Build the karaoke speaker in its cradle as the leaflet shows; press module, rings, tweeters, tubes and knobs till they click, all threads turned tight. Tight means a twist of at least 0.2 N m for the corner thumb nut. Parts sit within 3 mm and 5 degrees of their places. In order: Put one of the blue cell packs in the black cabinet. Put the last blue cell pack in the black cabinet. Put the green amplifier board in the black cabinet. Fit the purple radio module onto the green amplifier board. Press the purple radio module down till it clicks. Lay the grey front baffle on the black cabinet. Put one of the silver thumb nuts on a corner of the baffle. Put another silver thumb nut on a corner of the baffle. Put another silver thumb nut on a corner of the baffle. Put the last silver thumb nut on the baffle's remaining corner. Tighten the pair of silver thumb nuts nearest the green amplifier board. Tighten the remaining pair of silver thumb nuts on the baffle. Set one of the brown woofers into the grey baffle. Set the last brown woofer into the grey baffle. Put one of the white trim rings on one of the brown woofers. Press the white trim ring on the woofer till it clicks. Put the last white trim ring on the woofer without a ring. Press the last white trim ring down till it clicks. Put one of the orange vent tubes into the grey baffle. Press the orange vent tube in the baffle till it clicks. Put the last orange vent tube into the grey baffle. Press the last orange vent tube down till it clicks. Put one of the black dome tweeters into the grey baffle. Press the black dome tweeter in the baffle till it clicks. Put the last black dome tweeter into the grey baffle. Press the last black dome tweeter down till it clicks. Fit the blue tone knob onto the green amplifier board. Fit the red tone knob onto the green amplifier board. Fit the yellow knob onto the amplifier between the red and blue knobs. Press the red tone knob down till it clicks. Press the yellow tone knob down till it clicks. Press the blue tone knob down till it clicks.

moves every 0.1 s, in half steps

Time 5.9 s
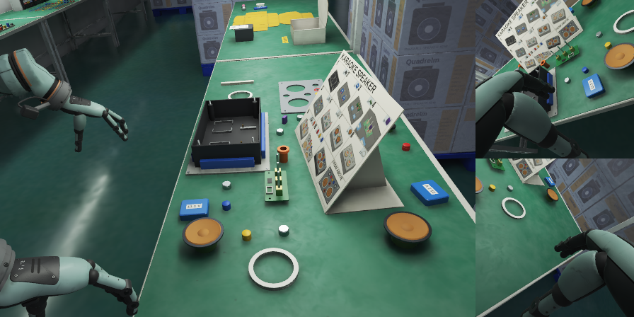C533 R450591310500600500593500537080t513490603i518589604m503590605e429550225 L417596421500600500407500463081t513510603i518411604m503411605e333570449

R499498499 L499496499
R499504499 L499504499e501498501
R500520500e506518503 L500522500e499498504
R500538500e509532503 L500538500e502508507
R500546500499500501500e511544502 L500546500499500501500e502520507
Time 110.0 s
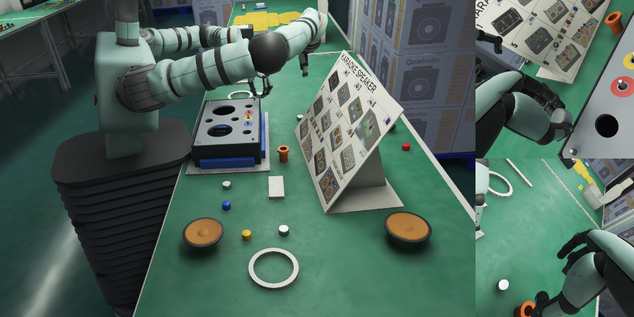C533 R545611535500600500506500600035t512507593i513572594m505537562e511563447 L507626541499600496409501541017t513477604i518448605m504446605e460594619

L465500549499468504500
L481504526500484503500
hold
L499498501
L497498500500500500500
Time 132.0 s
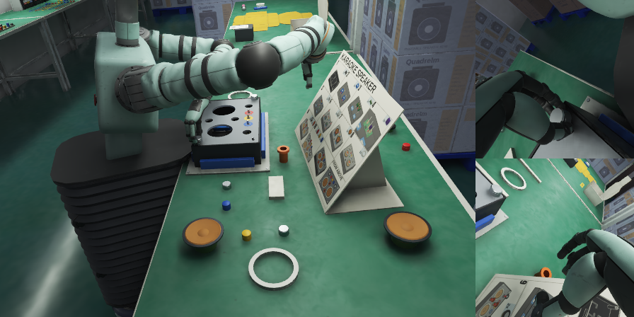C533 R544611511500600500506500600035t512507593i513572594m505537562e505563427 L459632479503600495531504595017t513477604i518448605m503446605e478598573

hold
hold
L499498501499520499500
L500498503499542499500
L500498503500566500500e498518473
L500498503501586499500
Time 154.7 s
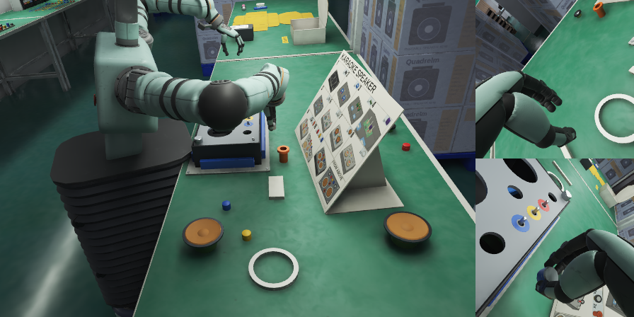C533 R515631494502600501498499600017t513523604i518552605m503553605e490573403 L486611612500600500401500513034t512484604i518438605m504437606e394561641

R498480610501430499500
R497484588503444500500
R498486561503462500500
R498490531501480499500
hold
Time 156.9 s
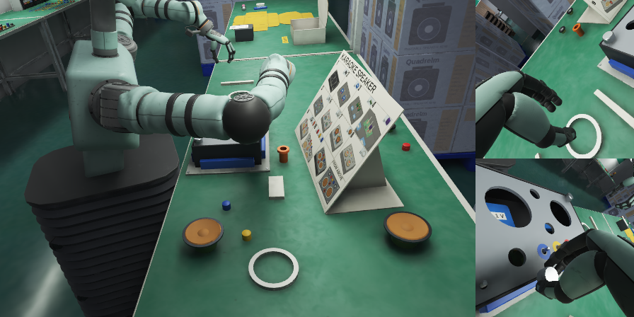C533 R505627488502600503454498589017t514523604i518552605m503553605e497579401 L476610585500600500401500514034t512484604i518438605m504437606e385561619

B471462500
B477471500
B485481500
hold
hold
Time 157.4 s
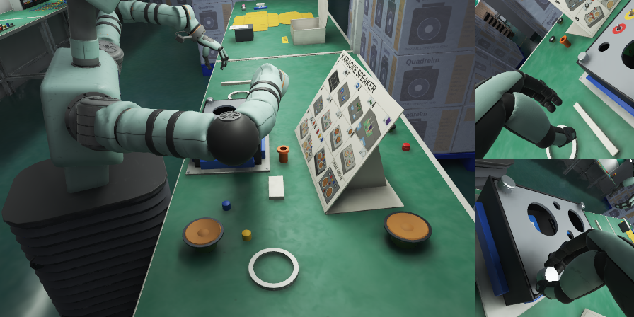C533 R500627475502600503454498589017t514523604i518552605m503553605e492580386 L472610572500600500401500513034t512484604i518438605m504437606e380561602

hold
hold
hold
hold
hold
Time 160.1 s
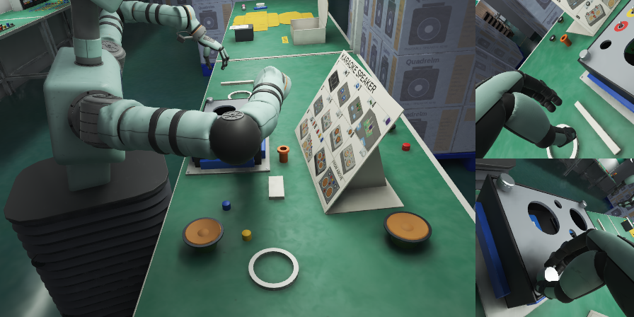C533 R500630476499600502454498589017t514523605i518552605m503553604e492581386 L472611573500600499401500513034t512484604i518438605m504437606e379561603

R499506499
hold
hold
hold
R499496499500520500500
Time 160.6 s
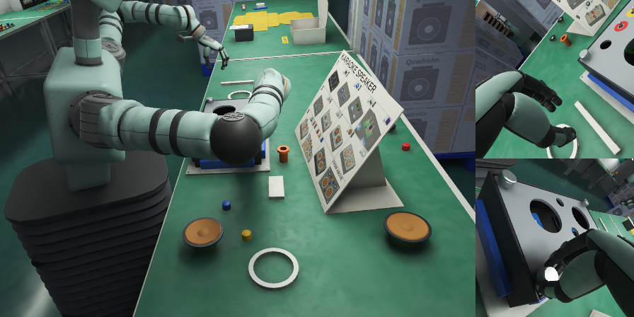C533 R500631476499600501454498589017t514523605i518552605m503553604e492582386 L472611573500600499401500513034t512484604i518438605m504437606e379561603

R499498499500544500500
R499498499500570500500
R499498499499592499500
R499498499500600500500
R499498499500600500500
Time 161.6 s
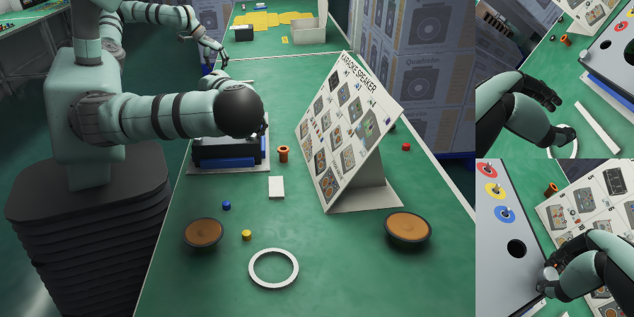C533 R500631476501600501594499534017t513523605i518553605m503554605e495571397 L472611573500600500401500513034t512484604i518438605m504437606e379561603

R500498497499600499500
R500496497497566497500
hold
hold
hold
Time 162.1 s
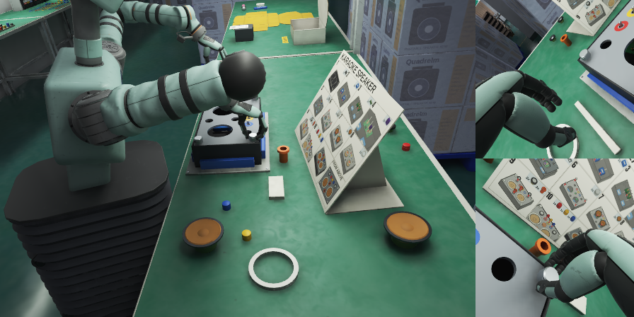C533 R501631476502600500599498486017t513523605i518552605m503553604e497563412 L472611573500600499401500513034t512484604i518438605m504437606e379561603

Rt501510497i499494498m501495498 L517502488500486500500t500501500i500499500
Rt500504499i500498499m500498499 L539510476500472500500
Rt500499500i500501500m500501500 L561516464501458501500
Rt500499500 L578520455501444501500
Rt500498500i500501500m500502500 L589522449501436499500
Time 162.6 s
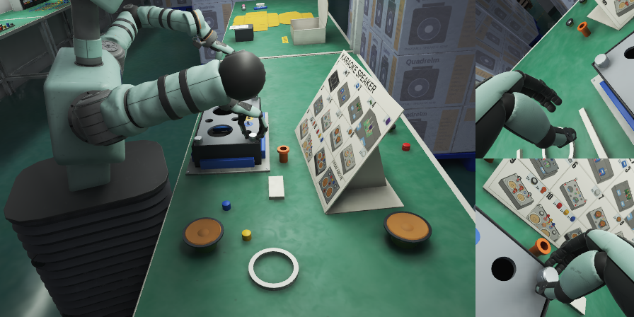C533 R501631476502600500599498486020t513521605i518554605m503555605e497563413 L484615567499600499402499482035t512484604i518437605m504437606e400568604

Rt500498500i500502500m500502500 L593522447503434497500
Rt500495500i500506500m500505500 L593522447503434497500
R497494497i500507500m500506500 L592524446501434499500
R497472497 L587524447501436499500
R501450499500494500500t500499500 L580520452501442499500
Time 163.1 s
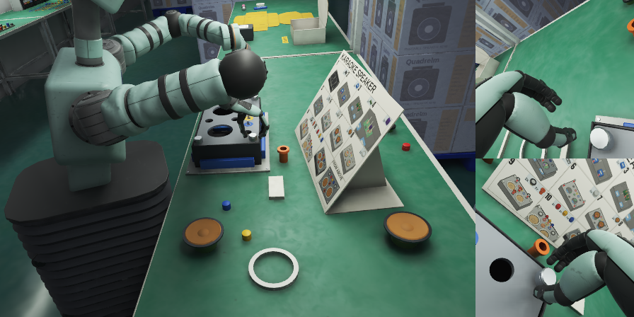C533 R501629476502600500599498486032t513517605i518561605m503561605e496561412 L511622553499600499431499428035t512484604i518437605m504437606e439573588

R513438501500470503500 L562514462501454499500
R528438502500446503500m501500500 L542510473501468499500
R537456502500430500500 L519504485501482499500
R541474503501424499500
R543486504501424499500
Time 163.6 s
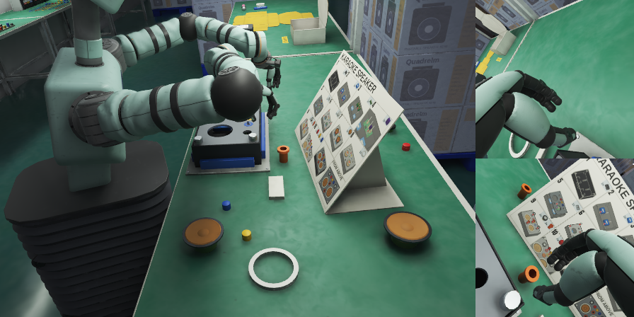C533 R509616477501600500593499536033t512516605i518561605m504562605e493566394 L521625547500600500452500412035t512484604i518437605m504437606e451573574

R543494504500422500500
R543500504501422501500
R543502504503422500500
R543506504501422499500
R543508504500422500500
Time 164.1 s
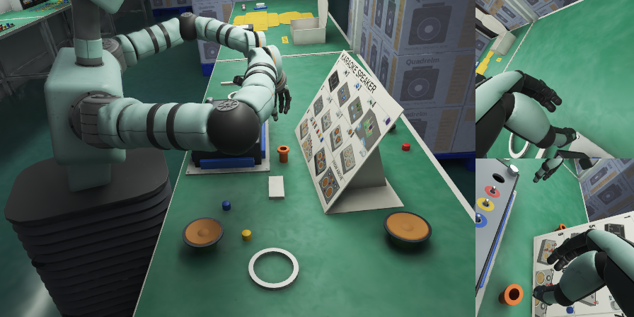C533 R521617478500600500544500590033t512516605i518562605m504562605e492576386 L521625547500600500452500412035t512484604i518437605m504437606e451574574

R541510506500422500500
R541514506501422499500
R540516504501422499500
R540518504500424497500
R538518506500426497500
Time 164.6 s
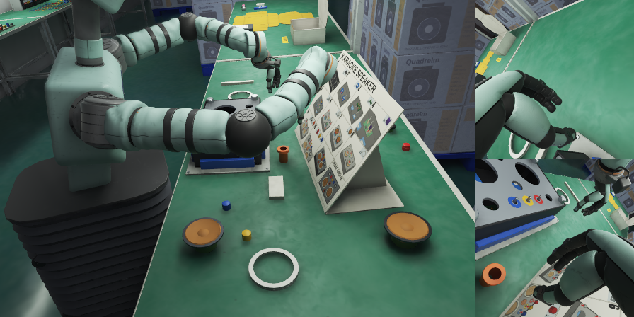C533 R534622479499600501472499596033t512516605i518562605m504562605e497586401 L521625547500600500452500412035t512484604i518437605m504437606e451573574

R537518504499428499500
R528514505497442497500
R519508504498460496500
R507502501500480497500
R499498499499494499500 L497496497
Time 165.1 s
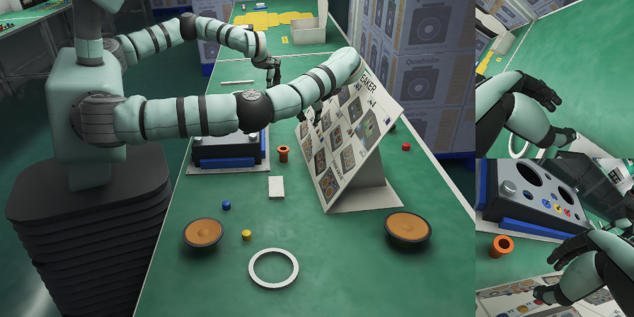C533 R541626481499600501432498573033t512516605i518562605m504562605e499587424 L521625548500600500452500412035t512484604i518437605m504437606e451573574

hold
hold
hold
B497506494
B492517485
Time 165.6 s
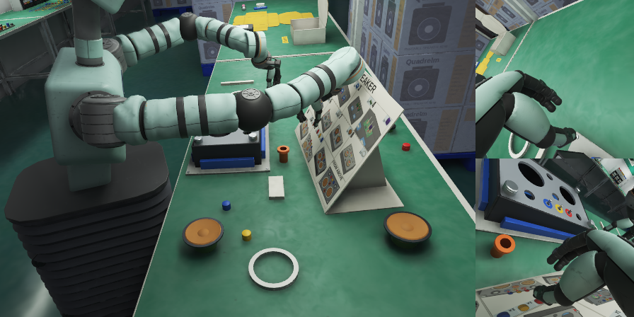C533 R541626480499600500432499573033t512516605i518562605m504562605e498586425 L521626547500600500451500413035t512484604i518437605m504437606e451573574

B486528475
B481538466
B478546458
B476552453
B474555451
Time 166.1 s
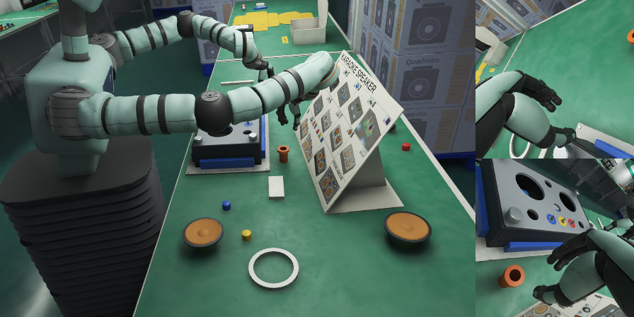C533 R525625477500600500443500582033t512516605i518562605m504562605e475586428 L514625546500600500440500420035t512484604i518437605m504437606e449573582

B474555450
B475553452
B477549457
B481541463
B485532471
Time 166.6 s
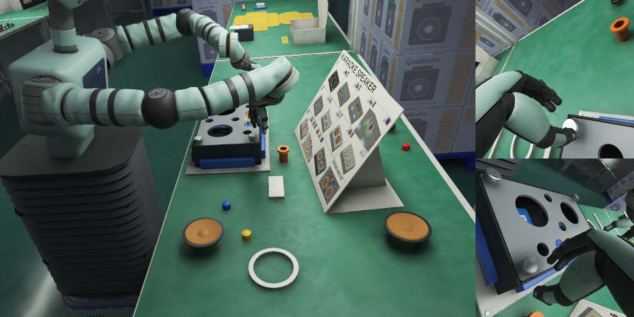C533 R504625477500600500458500591033t512516605i518562605m504562605e448586436 L506625546500600500427500432035t512484604i518437605m504437606e449574592

B490521481
B495509491
hold
hold
hold
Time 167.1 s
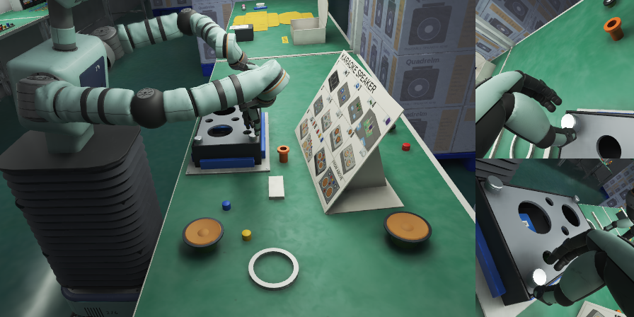C533 R501626475499600501461499592033t512516605i518562605m504562605e442586439 L505625545500600500424500435035t512484604i518437605m504437606e449574594

hold
hold
L497496503
R496498499
hold
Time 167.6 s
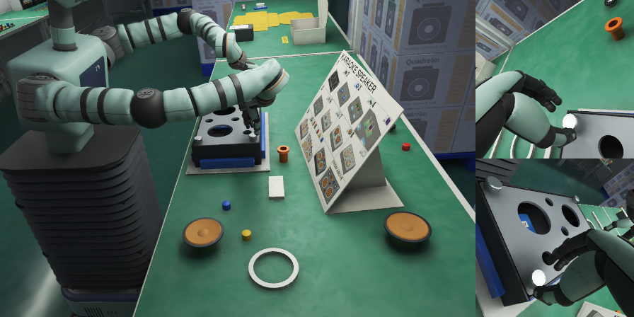C533 R501625476500600500461500592033t512516605i518562605m504562605e442586438 L505625546500600500424500434035t512484604i518437605m504437606e449573595

hold
R492506500499492499500i499501500m500501500 L496500502500488500500t501500500i500501500
R490514499499486499500 L496502502500476500500
R493520499500490500500 L497504500500468500500
R494522500e501520517 L499508501500464500500
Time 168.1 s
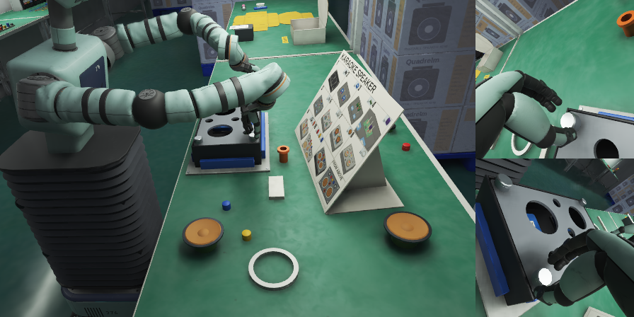C533 R500629476500600500455500589033t512516605i517562605m504563605e442588440 L505626546500600500436500423034t513485604i518438605m504437606e449572591

R494512500e500516511 L499516501500476500500
Re502506510 L497522500500490500500
L496514502500496500500
hold
R494496500
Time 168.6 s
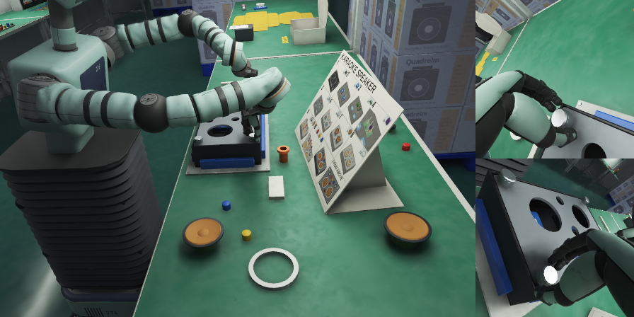C533 R500631476500600500455500589034t512516605i517562605m504563605e442590440 L505631546500600500445500416034t513485604i518438605m504437606e450574587

hold
hold
hold
R494496503 L497498503
hold
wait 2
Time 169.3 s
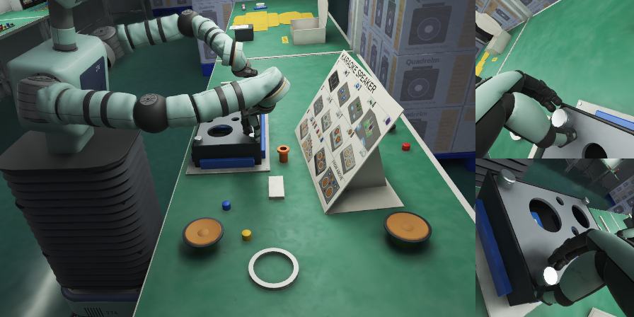C533 R500631476500600500455500589034t512516605i517562605m504563605e442590440 L505631546500600500445500416034t513485604i518438605m504437606e450574587

R494498500t500506500i500496500m500496500 L496494499t500495500i500505500m500506499
R494498500501502499500 L496494499501502499500
Rt500505500i500496500m500496500 Lt500495500i500505500m500506500
R496498502499502499500t500505500i500496500m500496500e502510513 Lt500496500i500505500m500505500
R496498502t500500499i500496500m500496500 L496496502500502500500t500496500i500505500m500505500
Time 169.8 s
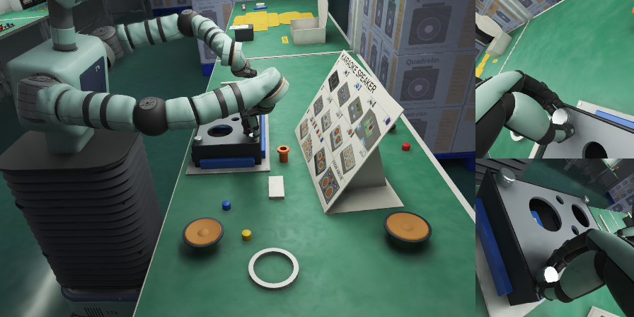C533 R500631476501600500456500590022t513522605i517557605m504557605e442591439 L505631546500600501444501417022t513479605i518444605m504445605e450573587

R496496502500502500500t500499499i500496500m500496500 Lt500496500i500505500m500505500
Ri500496500m500496500 L497498500499502499500t500497499i500503499m500501499
R494496500500504500500t500499500i500501500m500496500 L497498500500504500500t500489497i500507498m500503498
R494496500500508500500i501500500m499500500 L497496500500508500500t501482494i499511496m500505497
R496498499500520500500t501507499i500495499m500499499 L497496500500520500500t500487496i499508497m500504498
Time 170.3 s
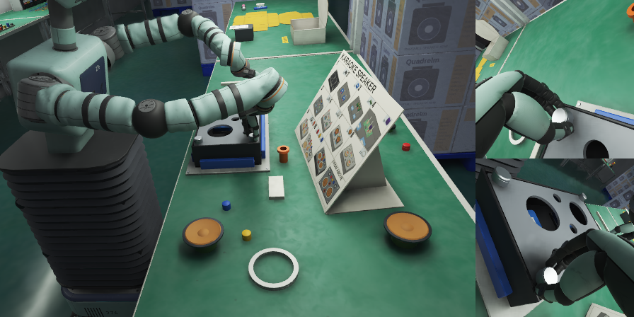C533 R500631476500600500461500592022t512520604i518555605m503554605e441592438 L505631546500600500439500420018t514477604i518446605m504446605e450574589

R496498499500558500500t501513497i500491497m500497498 L496496499500556500500
R496496502500596500500t501511498i500493498 L494496500500594500500
R496494502501612499500t501511498i499493498m500496499 L494496500500612500500
R497494500501614499500t502512497i499492498m500495499 L494496500500616500500t500486496i500510497m500505498
R499496501501614499500t503514496i499490497m500494498 L496496502499616501500t500485495i500511496m500506498
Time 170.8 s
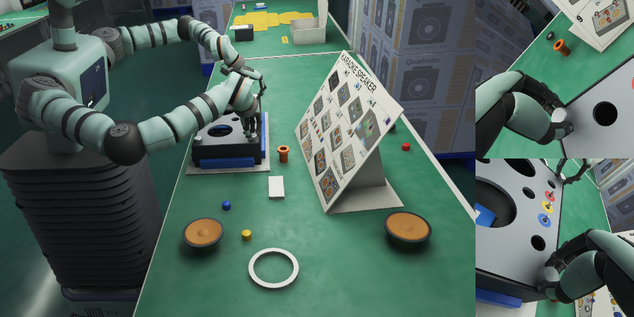C533 R500631476500600498551502586018t512524604i518554605m503555605e431596416 L504631545499600501400499501018t514476604i518446605m503445605e444582609

R497496503501616499500t503515495i499488496m500493497 L496496502499616501500t500484495i500512496m500507498
R497496500501616499500 L496496502497616500500
R499496501501616499500 L497496503497614500500
R500496500501616499500 L499496504499614499500
R500496500501616499500 L500496503497614500500
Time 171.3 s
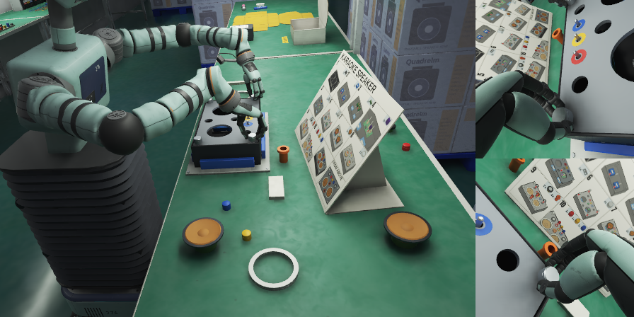C533 R500631477499600501600501494017t513524604i517553605m503554605e431588415 L504631546500600502455499589017t514476604i519446605m503446605e440590616

R499496499499618499500 L499496501499616501500
R499496499499616499500 L499494501499616501500
R499496499497616500500e543452598 L499494501499616501500
R499494499499608501500 L497492500500608500500e542482353
R497494500499568499500 L494494500500568500500e523488390
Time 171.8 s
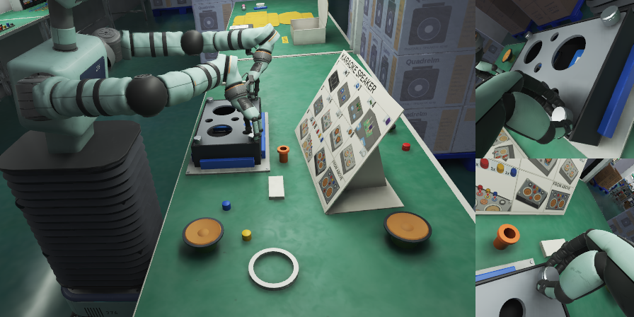C533 R501631476500600501546501411017t513524604i517553605m503554605e442578437 L504631546501600500553500585017t515475604i519445605m503446605e450592590

R494494500499524499500t500514495i500489496m501494498 Lt498486495m501507497
hold
R496494502 Lt497488497i498511497m501506498
Rt500511497i499492497m500495498 Lt498490497i499508497m501505498
R496494502500498500500t500504499i500497499m500498499 Lt500496499i500503499m500502499
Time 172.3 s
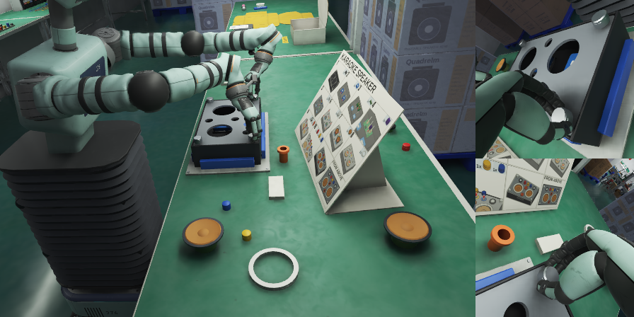C533 R500631476501600500542500409017t513524604i518553605m503554605e443576440 L504631546500600500557500582018t513476604i518446605m503446605e450591586

R496494502500496500500t500499500i500501500m500501500 L494494500500496500500t501500500i501499500m500499500
R497494500500492500500t500499500i500501500m500501500 L494494500500494500500t501501500i500499500
R497494500500484500500t500498500i500501500m500502500 L494496500500486500500t500501500i500498500m500498500
R496496502500452500500t500498500i500502500m500502500 L496496499500452500500t500502500i500498500m500498500
R496498502500416500500t500495500i500505500m500505500 L496496499500416500500t500505500i500495500m500494500
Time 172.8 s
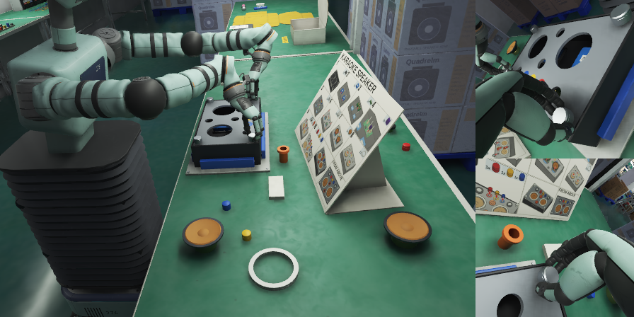C533 R500631477500600500566500425024t513521604i518557605m503558605e441578435 L504631546500600501533499595023t514479604i519443605m503443605e449593593

R496496499500402500500t500496500i500506500 L494498500500400500500t499505500m500495500
R496496499500398500500t500497501i500504500 L496498499499398499500t499503500i499497500
R496498499500398500500 L497496497499398499500
R497498497501398499500 L497496497499398499500
R497496497501398499500 L499498499499398499500
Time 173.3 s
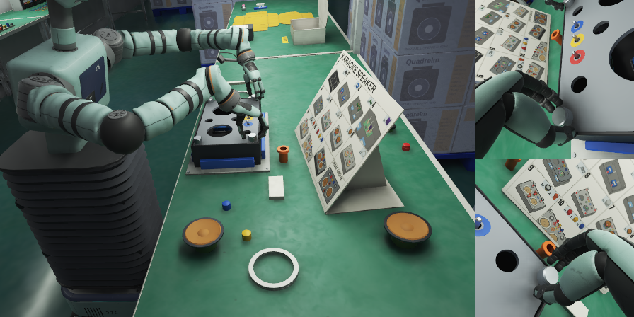C533 R500631477500600499599500512032t513517605i518561605m503561605e431588416 L504631546500600502440499580031t513482604i518439605m503438605e440595615

R496496499501398499500 L497498497497398500500
R499498499500398500500 L499498499497398500500
R499498499500398500500 L501496499499398499500
R499496499503398500500 L501496499499398499500
R499498499501398501500 L500496500500398500500
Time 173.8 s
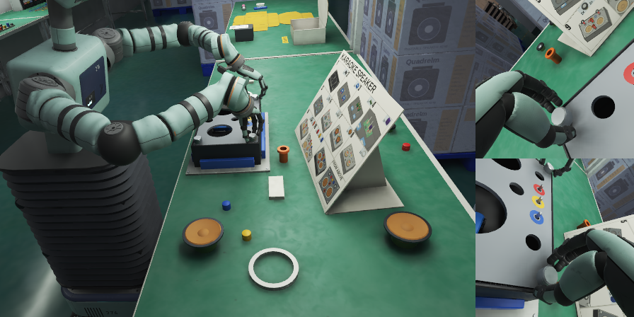C533 R499631476500600500546501589032t513517605i518561605m503561605e429594414 L504631545500600499400500495031t513482604i518439605m503438605e442588612

R499498499500398500500 L500496500501398501500
R497496500501398499500 L499496501503398500500
R496496502500398500500 L499496501503398500500
R496496502499404499500 L499494501501404499500
R496496502499442499500 L497494503501440499500
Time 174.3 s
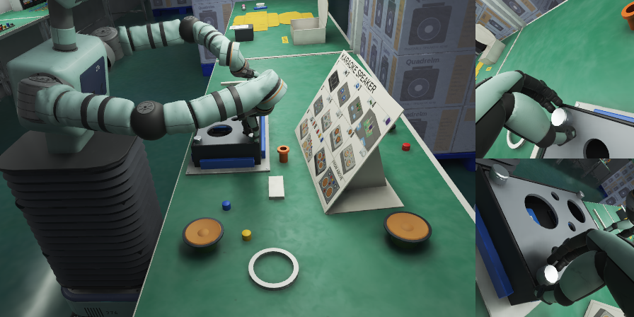C533 R500631476500600501458499591032t513517605i518561605m503561605e441593436 L505631546501600500442500419031t513482604i518439605m503438605e450580591

R494494503499480499500 L496494502
R494494500
hold
Rt500504500i500498500m500497500 Lt500497500i500502500m500503500
R496498502497502500500t500506500i500496500m500495500 L499498499499500501500t500495500i500505500m500505500
